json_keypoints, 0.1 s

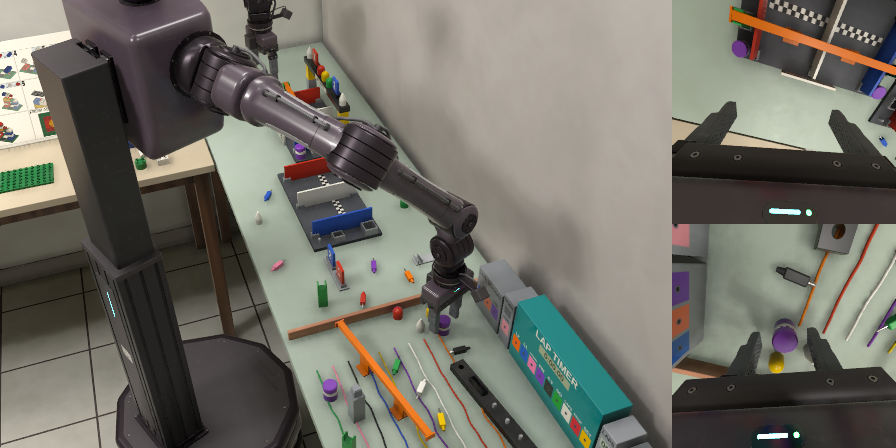R 324 -562 815, 0 0 -100, -100 -1 0, 54. L 548 346 974, 0 0 -100, -18 -98 0, 110. Base. Camera -514 -1220 1963, 49 59 -64, 75 -66 -3
{"right": {"points": [324.1, -562.1, 935.4, 360.4, -561.6, 815.3, 286.9, -562.5, 815.6]}, "left": {"points": [548.4, 345.8, 1093.6, 536.5, 281.9, 973.6, 560.0, 409.7, 973.7]}, "base": [0.0, 0.0, 0.000]}

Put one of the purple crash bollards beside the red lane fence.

{"right": {"points": [323.6, -561.1, 927.3, 360.0, -560.7, 807.2, 286.5, -561.7, 807.4]}, "left": {"points": [548.0, 345.9, 1093.7, 536.1, 281.9, 973.8, 559.7, 409.7, 973.7]}, "base": [-0.1, -0.1, 0.000]}
